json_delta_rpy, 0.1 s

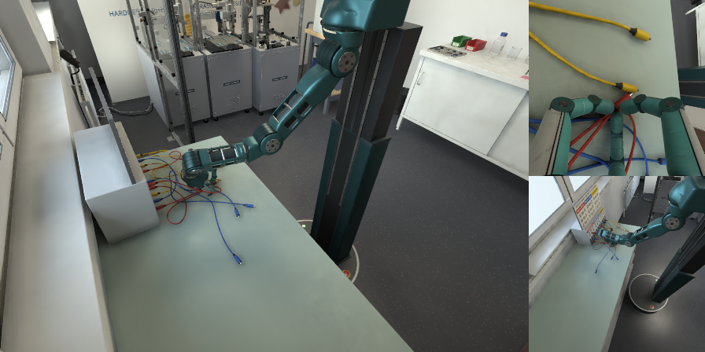R 490 -165 9, -54 -19 -82, -67 68 29, 10, tips 0 -13 137, 12 7 136, -10 6 137. Base. Camera 753 686 792, -40 -65 -64, -86 50 2

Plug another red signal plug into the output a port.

{"arm": {"position": {"x": 2.4, "y": 1.3, "z": 1.5}, "grip": 0.04}}
